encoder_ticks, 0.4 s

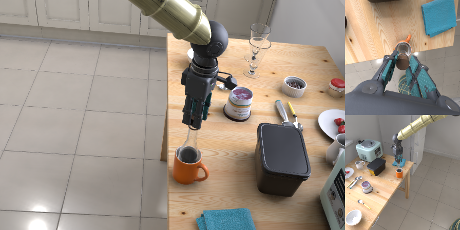R joints 137 34 -20 76 -11 -52 -140, 724 -746 240, 1 0 -100, -95 -30 -1, 30. Torso joints 704. Camera 73 -1197 906, 59 48 -65, 69 -71 10
3606,2440,1817,2908,1925,1457,460,30,704

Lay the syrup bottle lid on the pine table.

3633,2433,1810,2903,1921,1429,462,1,704
